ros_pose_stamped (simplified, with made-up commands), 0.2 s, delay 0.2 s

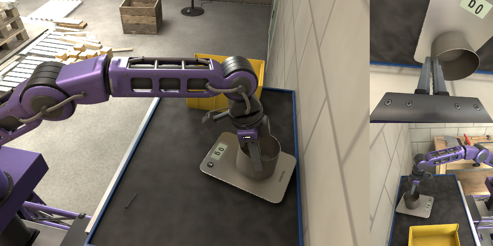R 734 164 81, 30 0 -95, 0 100 -1, 5. Camera 679 -304 621, -19 71 -68, 97 24 -2
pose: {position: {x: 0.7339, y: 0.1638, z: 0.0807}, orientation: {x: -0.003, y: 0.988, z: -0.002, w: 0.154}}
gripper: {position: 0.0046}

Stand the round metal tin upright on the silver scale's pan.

pose: {position: {x: 0.7341, y: 0.1637, z: 0.0743}, orientation: {x: -0.003, y: 0.988, z: -0.002, w: 0.154}}
gripper: {position: 0.0000}
